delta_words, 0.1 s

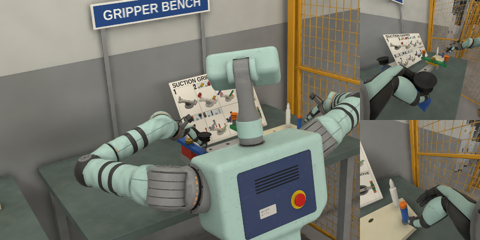R 493 758 1917, -61 71 36, 51 0 86, 37, tips 13 15 105, 18 64 105, 4 64 106. L 35 672 1526, 71 71 0, 0 0 -100, 12, tips 13 -26 104, 17 -51 104, 3 -50 105. Base. Camera 845, -3 36 93, 100 7 0

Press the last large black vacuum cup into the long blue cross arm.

R right 0 close 1t500500500 L right 0 close 12t502480493i500511496m500507497
